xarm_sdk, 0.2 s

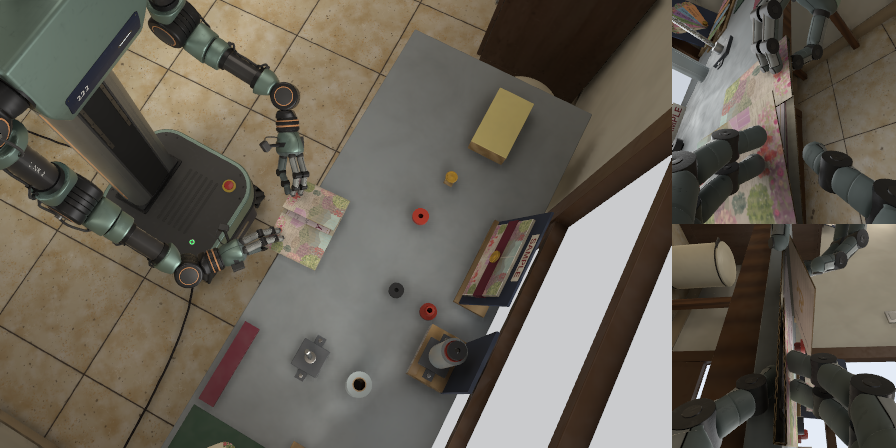R 501 -54 763, 60 79 -7, 5 6 100, 0, tips 0 -8 145, 12 8 146, -12 9 146. L 473 71 778, 49 -74 -47, -68 2 -73, 26, tips 0 22 146, 12 -20 146, -12 -21 147. Base. Camera 814 -322 2189, -13 25 -96, 87 49 1
right.set_servo_cartesian([500.8, -53.9, 762.6, 94.3, -0.1, 142.7])
right.set_gripper_position(0)
right.move_thumb(0.0, -8.2, 144.7)
right.move_index(11.5, 8.2, 146.4)
right.move_middle(-11.5, 9.1, 146.1)
left.set_servo_cartesian([473.5, 71.2, 778.0, -122.5, -29.6, -129.3])
left.set_gripper_position(176)
left.move_thumb(0.0, 22.4, 145.8)
left.move_index(11.5, -20.3, 146.2)
left.move_middle(-11.5, -21.3, 146.9)
base.move(0.0, 0.0, 0.0)

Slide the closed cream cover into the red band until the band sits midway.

right.set_servo_cartesian([500.7, -54.1, 762.1, 94.4, -0.1, 142.6])
right.move_thumb(0.0, 18.0, 128.1)
right.move_index(11.5, -12.3, 136.1)
right.move_middle(-11.5, -11.4, 136.2)
left.set_servo_cartesian([473.8, 78.2, 772.2, -120.8, -28.4, -129.6])
left.set_gripper_position(104)
left.move_thumb(0.0, 17.2, 145.8)
left.move_index(11.5, -15.7, 146.8)
left.move_middle(-11.5, -15.9, 146.9)
base.move(0.2, -0.2, 0.0)
